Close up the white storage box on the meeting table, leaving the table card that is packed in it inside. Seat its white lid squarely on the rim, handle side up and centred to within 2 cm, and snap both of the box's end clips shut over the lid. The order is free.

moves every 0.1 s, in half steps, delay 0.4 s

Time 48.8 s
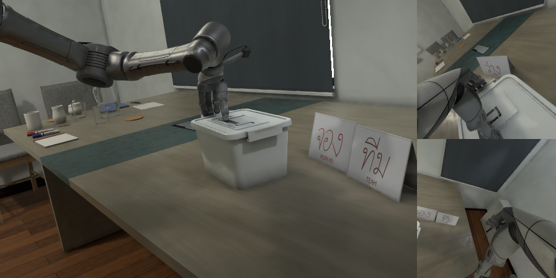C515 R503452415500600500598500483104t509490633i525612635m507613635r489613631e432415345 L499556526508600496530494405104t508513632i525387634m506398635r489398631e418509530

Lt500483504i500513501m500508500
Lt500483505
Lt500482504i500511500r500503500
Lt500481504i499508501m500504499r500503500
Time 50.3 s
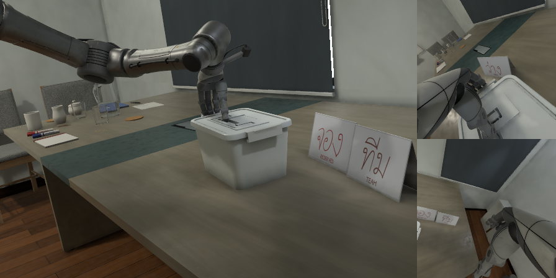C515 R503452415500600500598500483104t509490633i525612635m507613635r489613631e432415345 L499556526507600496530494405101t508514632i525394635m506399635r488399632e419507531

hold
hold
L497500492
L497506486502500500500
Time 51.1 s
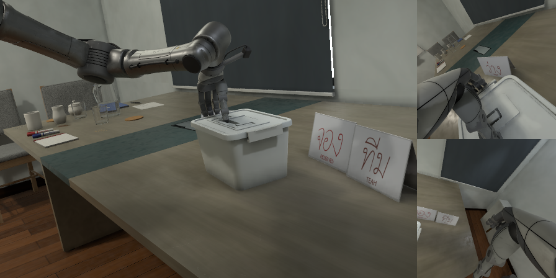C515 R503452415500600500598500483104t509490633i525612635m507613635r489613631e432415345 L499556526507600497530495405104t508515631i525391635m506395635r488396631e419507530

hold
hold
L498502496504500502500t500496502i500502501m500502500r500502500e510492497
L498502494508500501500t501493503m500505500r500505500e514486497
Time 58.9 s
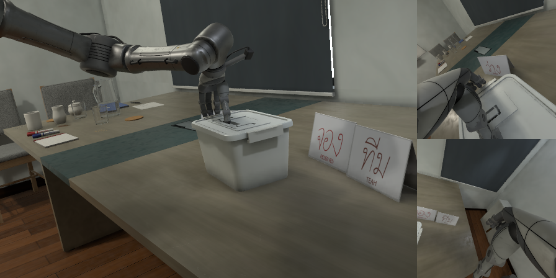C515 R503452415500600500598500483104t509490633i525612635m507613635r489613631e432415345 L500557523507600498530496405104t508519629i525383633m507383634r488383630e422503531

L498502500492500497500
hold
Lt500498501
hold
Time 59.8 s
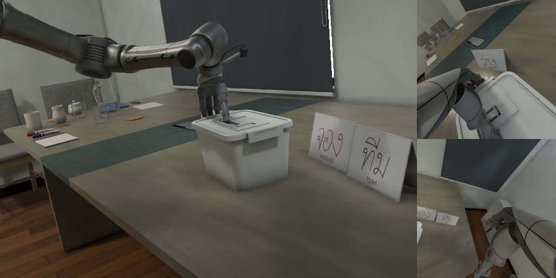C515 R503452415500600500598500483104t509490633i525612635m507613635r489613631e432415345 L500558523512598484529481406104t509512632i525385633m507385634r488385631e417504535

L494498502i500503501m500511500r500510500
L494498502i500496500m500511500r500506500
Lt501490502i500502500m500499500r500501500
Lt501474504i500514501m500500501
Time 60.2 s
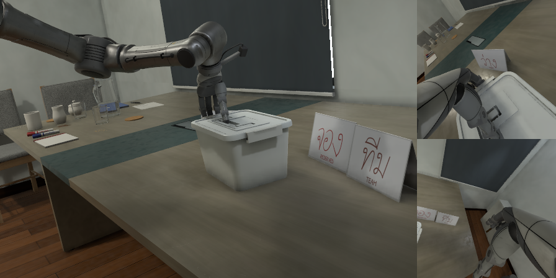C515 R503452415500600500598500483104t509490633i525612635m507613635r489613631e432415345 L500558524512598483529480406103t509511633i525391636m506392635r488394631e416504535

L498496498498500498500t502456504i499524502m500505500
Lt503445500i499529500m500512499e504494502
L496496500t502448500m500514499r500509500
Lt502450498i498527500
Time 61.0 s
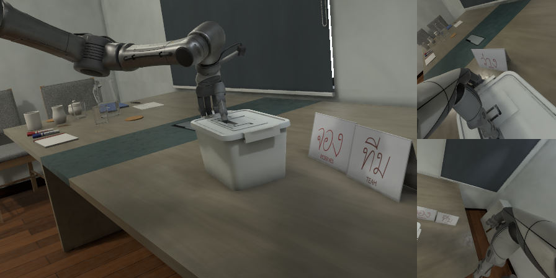C515 R503452415500600500598500483104t509490633i525612635m507613635r489613631e432415345 L499558525512597481529478407093t509506634i525396636m507399636r488399631e415503537

Lt501450498
Lt501450498
Lt501450498
Lt501450498
L496498500t501450498r501509500
Lt501450498
Lt501450498
Lt500450498r501510501
L498496498t500460500i499521501m500510499r500508501
Lt499485502i499508501m500504500r500503500
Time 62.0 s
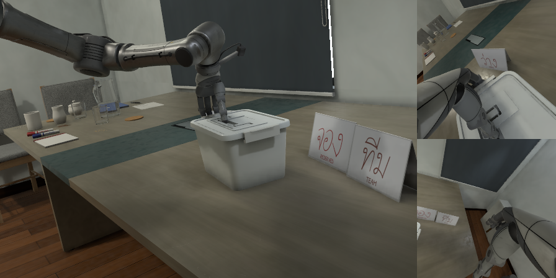C515 R503452415500600500598500483104t509490633i525612635m507613635r489613631e432415345 L499558525512597481529478407092t509506634i525396636m507400636r488399631e415503537

Lt500501500i500499500m500499500r500500499
Lr500499500
Li500499500m500499500r500499500
Lt500499500i500499500m500499500r500499500
Lt500501500i500498500m500497500r500497500
Lt499505498i500494500m500491500r500493500
Lt499509496i500489497m499484497r500487499
Lt499506497i500489497m499488497r500488498
Lt500502499i500495498m500495498
Lt500498501i500500499m500500499r500498499
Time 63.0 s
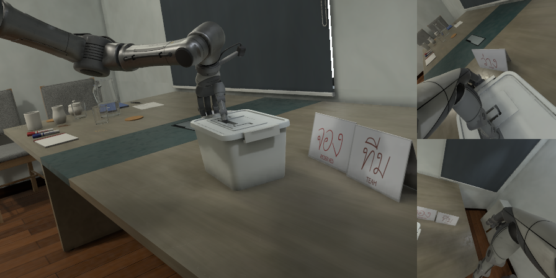C515 R503452415500600500598500483104t509490633i525612635m507613635r489613631e432415345 L499558525512597481529479407099t509510633i525393635m507396636r488397631e415503537

Lt500497501i500502500
hold
hold
hold
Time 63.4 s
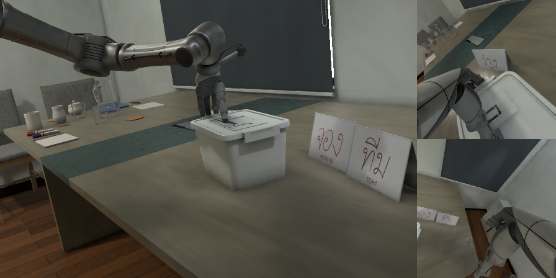C515 R503452415500600500598500483104t509490633i525612635m507613635r489613631e432415345 L499558525512598482529479407104t508517630i525382633m506382634r488384629e415503537

L498478498t500504498i500496498m500496498r500496498
L496456498t500505497m500496497r500495497
L494432496500504500500e511448519
L490416493500510500500e510410535
L479410487500520500500e501392542
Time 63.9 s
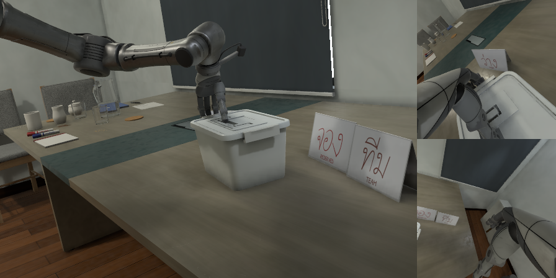C515 R503452415500600500598500483104t509490633i525612635m507613635r489613631e432415345 L499558525512598482529479407104t508514631i525383632m506383633r488383629e415503537

L469412480500528502500e491390541
L463420478500532502500e482412533
L465432478498532502500
L473446482498526502500
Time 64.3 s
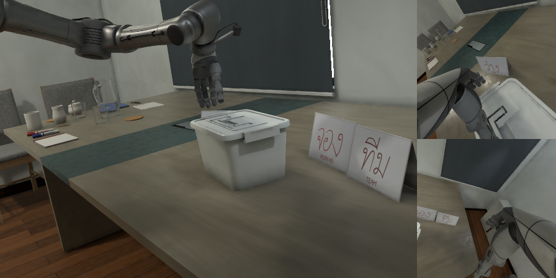C515 R503452415500600500598500483104t509490633i525612635m507613635r489613631e432415345 L498543524512598482524479405104t508519628i525380630m506379630r488378626e416492542

L479460485498520502500
L487476491
hold
hold
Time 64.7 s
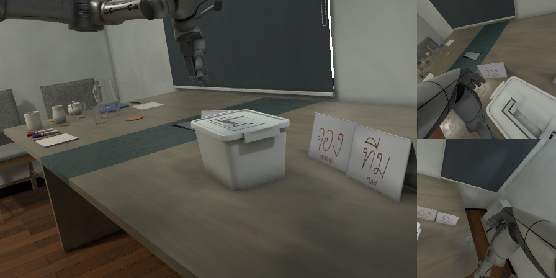C515 R503452415500600500598500483104t509490633i525612635m507613635r489613631e432415345 L490527519507598480502480402104t508519628i525380630m506379630r488378626e412472550

hold
hold
hold
hold
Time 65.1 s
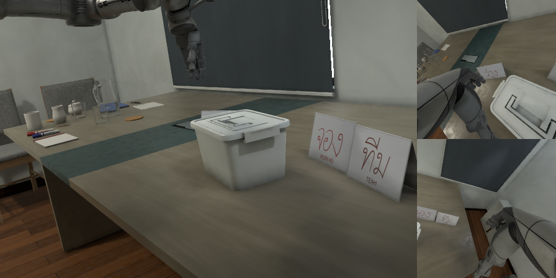C515 R503452415500600500598500483104t509490633i525612635m507613635r489613631e432415345 L489523518505598479496479402104t508519628i525380630m506379630r488378626e410469551

hold
hold
hold
hold
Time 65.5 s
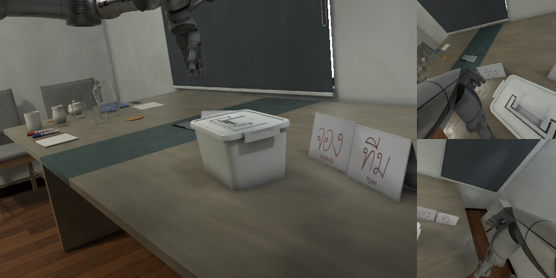C515 R503452415500600500598500483104t509490633i525612635m507613635r489613631e432415345 L489523518505598479496479402104t508519628i525380630m506379630r488378626e410469551

hold
hold
hold
hold
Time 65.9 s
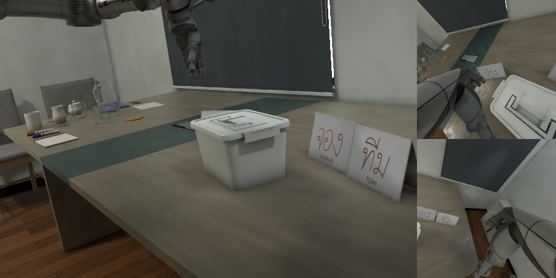C515 R503452415500600500598500483104t509490633i525612635m507613635r489613631e432415345 L489523518505598479496479402104t508519628i525380630m506379630r488378626e410469551

done
